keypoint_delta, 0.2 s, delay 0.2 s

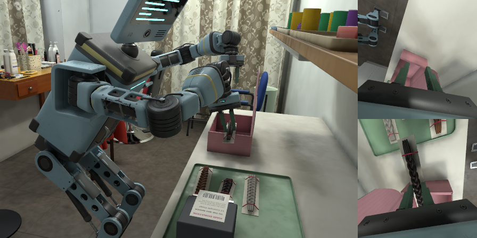R 199 363 1042, 28 96 -7, -93 29 20, 21. L 265 267 1454, 4 94 -33, 100 -3 3, 40. Base. Camera 484, 1 31 95, 100 -4 0

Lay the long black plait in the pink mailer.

R520502598503498499514498497 L500500500 B500500500
